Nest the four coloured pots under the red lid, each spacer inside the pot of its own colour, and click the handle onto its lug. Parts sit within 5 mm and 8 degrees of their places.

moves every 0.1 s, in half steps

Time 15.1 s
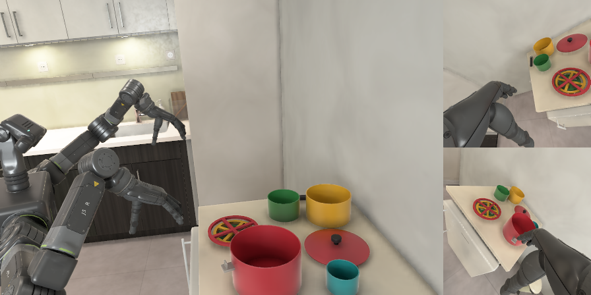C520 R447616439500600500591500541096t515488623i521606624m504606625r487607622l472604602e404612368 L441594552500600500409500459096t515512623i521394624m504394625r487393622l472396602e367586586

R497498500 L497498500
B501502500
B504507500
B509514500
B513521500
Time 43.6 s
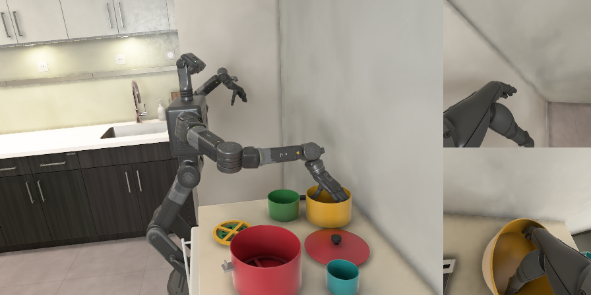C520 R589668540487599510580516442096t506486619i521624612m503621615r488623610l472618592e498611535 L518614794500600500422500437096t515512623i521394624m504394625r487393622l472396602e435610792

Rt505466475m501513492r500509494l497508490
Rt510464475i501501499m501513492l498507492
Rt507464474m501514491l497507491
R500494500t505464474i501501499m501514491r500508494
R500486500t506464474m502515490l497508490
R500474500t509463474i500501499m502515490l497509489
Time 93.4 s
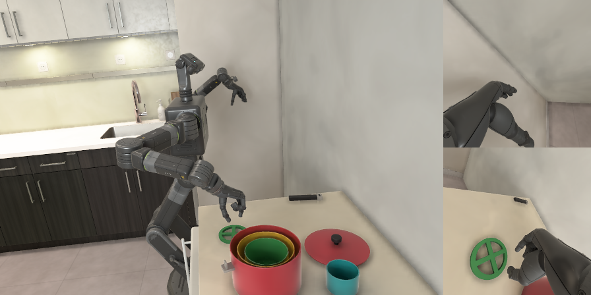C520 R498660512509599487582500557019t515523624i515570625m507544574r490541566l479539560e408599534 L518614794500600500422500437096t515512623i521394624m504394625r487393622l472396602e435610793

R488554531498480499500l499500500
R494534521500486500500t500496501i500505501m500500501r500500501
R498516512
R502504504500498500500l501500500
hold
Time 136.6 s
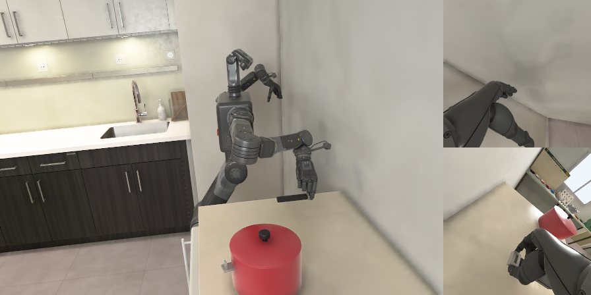C520 R573660542498600500501500400015t515525624i515565625m507545563r490543556l478542551e513600524 L577614797501600500422500437096t515512623i521394624m504394625r487393622l472396602e495610796

R442464407500492503500e362486512
R443466408500494503500
R440466408500494503500
R440466408497492503500
R439464410497492503500
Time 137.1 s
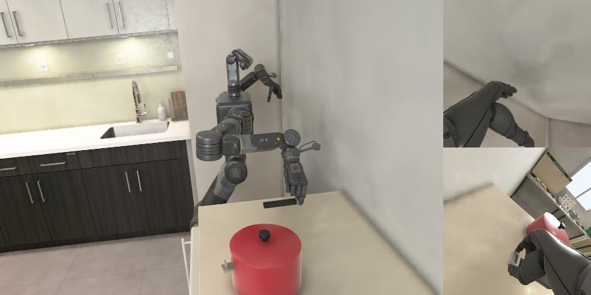C520 R557651519496600500508500400015t515525624i515565625m507545563r490543556l478542551e481596531 L577614797501600500422500437096t515512623i521394624m504394625r487393622l472396602e495610796

R439464410497492503500e415498542
R438464411500492503500
R437466413500492503500
R435464414497492503500
R434462413497492503500e454502535
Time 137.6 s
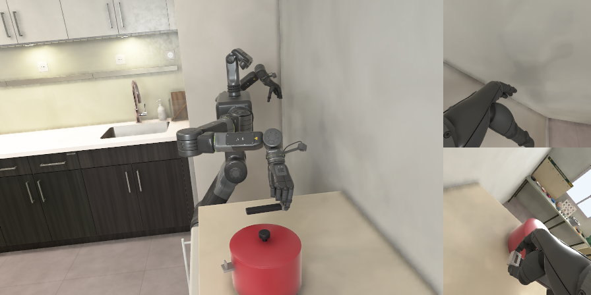C520 R539642496494600499515500401015t515525624i515565625m507545563r490543556l478542551e464595541 L577614797500600500422500437096t515512623i521394624m504394625r487393622l472396602e495609796

R434462413499492502500
R433464415500492503500
R433462418497492503500
R433464418497492503500
R430466418497492503500
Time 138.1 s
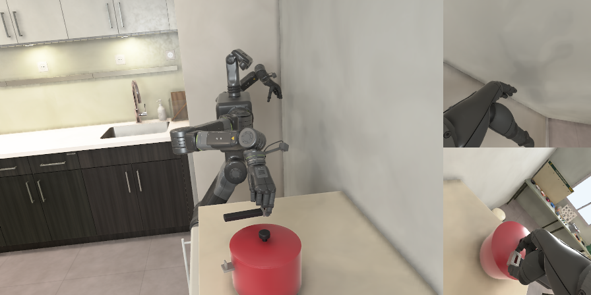C520 R521633474492600499521500402015t515525624i515565625m507545563r490543556l478542551e458594546 L577614797501600500422500437096t515512623i521394624m504394625r487393622l472396602e495610796

R427474418499492504500
R424484419497492503500e504508495
R424502419497492503500e505516494
R425520421499492502500e510520490
R425534424499492504500e516524487
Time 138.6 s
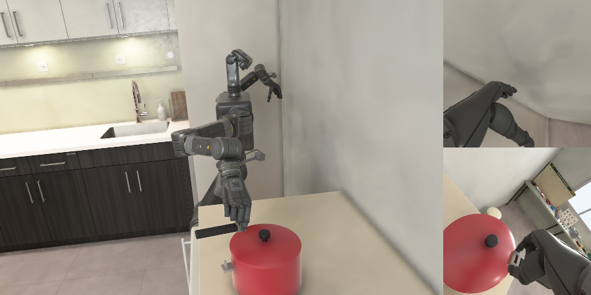C520 R501633454491600498528501404015t515525624i515565625m507545563r490543556l478542551e459596545 L578614797500600500422500438096t515512623i521394624m504394625r487393622l472396602e495610796

R432546432497492503500e518530484
R454560452497494503500
R476572476
R493562492
R500540500
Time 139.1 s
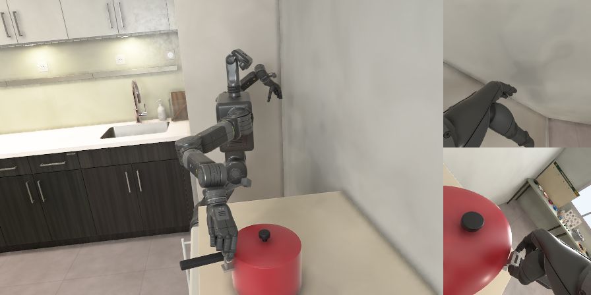C520 R492649445489599497532500405015t515525624i515565625m507545563r490543556l478542551e462603542 L577614797500600500422500437096t515512623i521394624m504394625r487393622l472396602e495610796

R502518501
R503506503
hold
hold
R502496501
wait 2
R502494504
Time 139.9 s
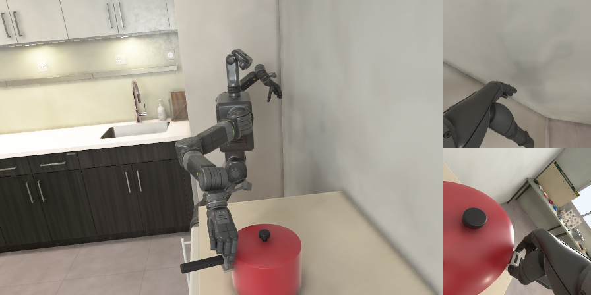C520 R492650445489599497531500405015t515525624i515565625m507545563r490543556l478542551e462604542 L577614797500600500422500438096t515512623i521394624m504394625r487393622l472396602e495610796

hold
hold
hold
R502498501501500498500
R496502502501500493500
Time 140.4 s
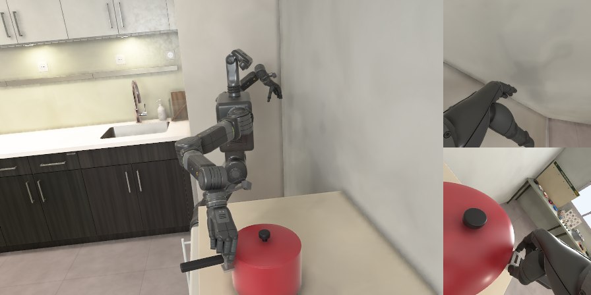C520 R492650445489599497531500405015t515525624i515565625m507545563r490543556l478542551e462604542 L577614797500600500422500437096t515512623i521394624m504394625r487393622l472396602e495610796

R496506502502500491500
R496508502501500493500t505539483
R499508502
R500508503
R502508501500500500500
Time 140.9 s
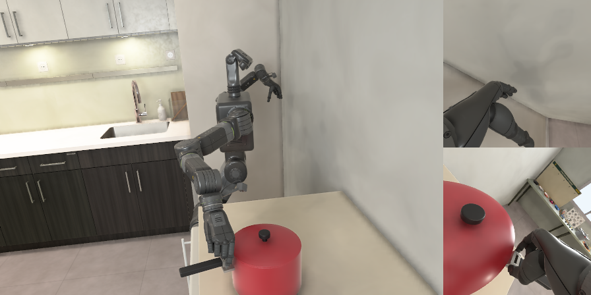C520 R490653445494600497532499405015t515525624i515565625m507545563r490543556l478542551e461607543 L577614797501600500422500437096t515512623i521394624m504394625r487393622l472396602e495610796

R503510503
R503510503
R502510501
R502508501
hold
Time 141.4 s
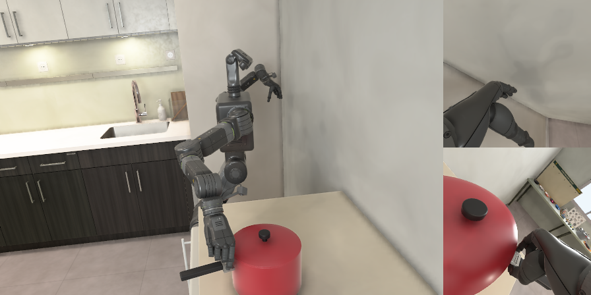C520 R490655445495600497532499405015t515525624i515565625m507545563r490543556l478542551e462608543 L577614797500600500422500438096t515512623i521394624m504394625r487393622l472396602e495610796

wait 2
R502502501
R502506501
R502512501
R502516501
R502520501
